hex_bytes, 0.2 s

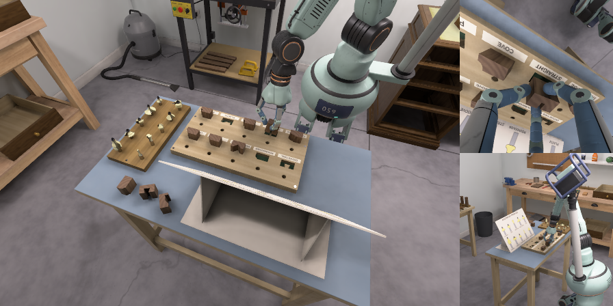R 139 562 565, -7 98 -18, 93 0 -36, 24, tips 0 -18 146, 18 10 146, -19 11 146. Base. Camera 612, -1 79 61, 100 1 0

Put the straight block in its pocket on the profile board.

8047F583B7F57FF7C7EEF800800800800800800800800800800800800
